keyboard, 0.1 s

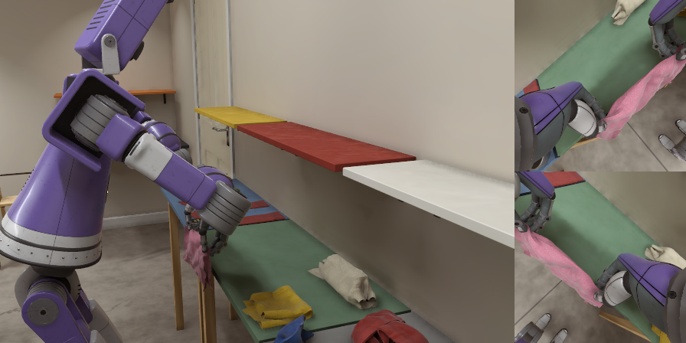R -155 527 1359, -32 94 -11, 81 33 48, 0, tips 15 42 123, 21 56 125, 4 56 124, -13 52 122. L -219 528 1547, -32 94 -10, -93 -33 -15, 0, tips 15 -40 122, 20 -56 124, 4 -56 124, -13 -53 122. Base. Camera 605, 0 22 98, 100 2 0

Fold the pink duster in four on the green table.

R> d5 f5 w2 l1 L> d6 f5 w1 l1 x1
